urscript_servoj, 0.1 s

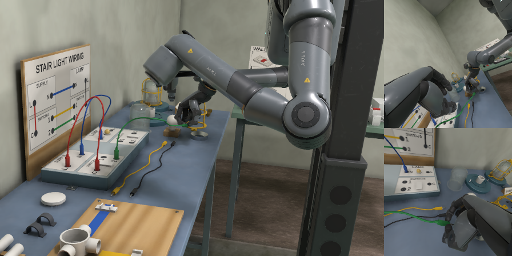R joints -27 31 -33 129 -9 -69 87, 359 -183 926, 2 40 -92, 75 -61 -25, 0, tips 17 34 107, 25 56 109, 6 44 67, -13 42 59. L joints -9 36 -10 135 90 -63 -40, 382 60 1102, -3 -57 -82, -29 79 -54, 27, tips 17 -25 124, 25 -68 125, 6 -68 125, -13 -40 67. Torso joints 832. Base. Camera 193 1232 1366, 10 -95 -30, -99 -12 6
servoj([-0.4765, 0.5441, -0.5694, 2.2518, -0.1600, -1.1985, 1.5164]) # right
rq_move(255) # right
set_thumb([0.017, 0.034, 0.107]) # right
set_index([0.025, 0.056, 0.109]) # right
set_middle([0.006, 0.044, 0.067]) # right
set_ring([-0.013, 0.042, 0.059]) # right
servoj([-0.1562, 0.6349, -0.1790, 2.3553, 1.5629, -1.1060, -0.6914]) # left
rq_move(185) # left
set_thumb([0.017, -0.025, 0.124]) # left
set_index([0.025, -0.068, 0.125]) # left
set_middle([0.006, -0.068, 0.125]) # left
set_ring([-0.013, -0.040, 0.067]) # left
set_torso([0.832])
set_base([0.000, 0.000, 0.0000])

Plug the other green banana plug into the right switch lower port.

servoj([-0.4689, 0.6131, -0.5051, 2.2926, 0.0821, -1.1026, 1.4412]) # right
set_thumb([0.018, 0.041, 0.105]) # right
set_index([0.024, 0.049, 0.105]) # right
set_middle([0.006, 0.044, 0.065]) # right
set_ring([-0.013, 0.042, 0.057]) # right
servoj([-0.1551, 0.6352, -0.1796, 2.3564, 1.5613, -1.1060, -0.6888]) # left
rq_move(183) # left
set_index([0.026, -0.068, 0.124]) # left
